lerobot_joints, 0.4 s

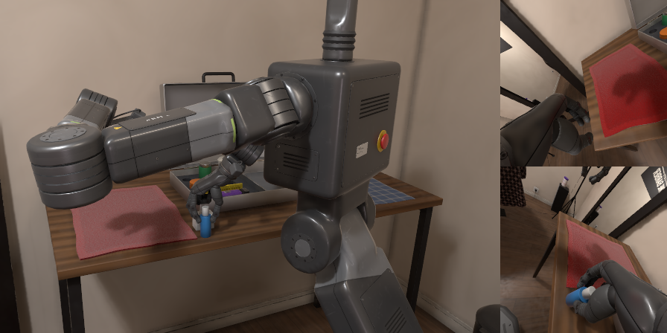R joints 82 20 -117 123 26 -65 91, 327 29 57, 0 0 -100, 83 56 0, 23, tips 16 27 124, 24 63 126, 6 67 126, -10 40 63, -21 39 57. L joints 58 74 -59 121 61 -63 37, 437 300 192, 0 -1 -100, -98 21 0, 18, tips 15 -30 124, 23 -63 125, 6 -64 125, -10 -40 66, -21 -39 60. Torso joints 356. Base. Camera -433 856 560, 57 -76 -30, -79 -61 4
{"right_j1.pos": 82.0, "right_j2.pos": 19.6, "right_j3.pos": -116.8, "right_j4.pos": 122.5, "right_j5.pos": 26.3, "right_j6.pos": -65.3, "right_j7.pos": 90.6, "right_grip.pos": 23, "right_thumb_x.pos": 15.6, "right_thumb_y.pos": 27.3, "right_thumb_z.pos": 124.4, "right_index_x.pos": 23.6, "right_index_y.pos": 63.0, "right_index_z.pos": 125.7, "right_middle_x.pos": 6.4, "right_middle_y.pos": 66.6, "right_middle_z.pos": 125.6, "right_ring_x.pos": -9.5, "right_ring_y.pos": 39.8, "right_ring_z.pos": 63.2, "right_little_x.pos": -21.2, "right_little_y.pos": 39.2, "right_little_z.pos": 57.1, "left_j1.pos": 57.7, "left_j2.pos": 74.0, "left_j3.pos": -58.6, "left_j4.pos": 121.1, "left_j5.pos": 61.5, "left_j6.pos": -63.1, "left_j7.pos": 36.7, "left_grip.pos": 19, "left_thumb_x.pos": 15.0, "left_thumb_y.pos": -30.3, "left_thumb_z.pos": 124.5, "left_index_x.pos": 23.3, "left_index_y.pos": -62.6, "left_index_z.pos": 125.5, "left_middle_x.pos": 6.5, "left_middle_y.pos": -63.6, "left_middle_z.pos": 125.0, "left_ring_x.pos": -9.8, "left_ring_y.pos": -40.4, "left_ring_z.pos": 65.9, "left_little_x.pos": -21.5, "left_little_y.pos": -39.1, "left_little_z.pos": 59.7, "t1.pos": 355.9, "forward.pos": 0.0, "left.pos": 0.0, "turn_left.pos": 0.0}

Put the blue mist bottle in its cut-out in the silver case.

{"right_j1.pos": 82.9, "right_j2.pos": 19.8, "right_j3.pos": -116.2, "right_j4.pos": 123.2, "right_j5.pos": 27.4, "right_j6.pos": -65.6, "right_j7.pos": 90.3, "right_grip.pos": 8, "right_thumb_x.pos": 15.5, "right_thumb_y.pos": 38.2, "right_thumb_z.pos": 121.4, "right_index_x.pos": 22.6, "right_index_y.pos": 58.1, "right_index_z.pos": 123.6, "right_middle_x.pos": 6.2, "right_middle_y.pos": 61.1, "right_middle_z.pos": 124.0, "right_ring_x.pos": -9.5, "right_ring_y.pos": 39.7, "right_ring_z.pos": 58.7, "right_little_x.pos": -20.7, "right_little_y.pos": 39.4, "right_little_z.pos": 53.7, "left_j1.pos": 57.7, "left_j2.pos": 74.0, "left_j3.pos": -58.6, "left_j4.pos": 121.1, "left_j5.pos": 61.5, "left_j6.pos": -63.1, "left_j7.pos": 36.7, "left_grip.pos": 19, "left_thumb_x.pos": 15.4, "left_thumb_y.pos": -30.0, "left_thumb_z.pos": 124.0, "left_index_x.pos": 23.3, "left_index_y.pos": -62.8, "left_index_z.pos": 125.5, "left_middle_x.pos": 6.5, "left_middle_y.pos": -63.8, "left_middle_z.pos": 125.1, "left_ring_x.pos": -9.8, "left_ring_y.pos": -40.4, "left_ring_z.pos": 66.0, "left_little_x.pos": -21.3, "left_little_y.pos": -39.1, "left_little_z.pos": 59.8, "t1.pos": 355.9, "forward.pos": -0.1, "left.pos": -0.1, "turn_left.pos": 0.0}
